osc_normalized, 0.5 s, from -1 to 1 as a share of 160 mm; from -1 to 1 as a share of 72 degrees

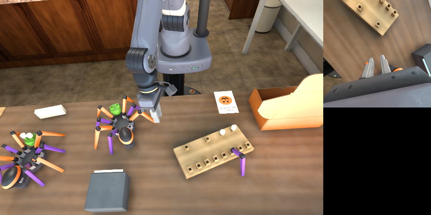R 509 -104 136, 22 12 -97, 95 -27 19, 21. Base. Camera 876 -66 687, -59 -3 -80, 4 100 -7

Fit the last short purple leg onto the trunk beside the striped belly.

[0.389, 0.790, -0.070, 0.031, -0.094, -0.356, 0.62, 0.000, 0.000, 0.000]
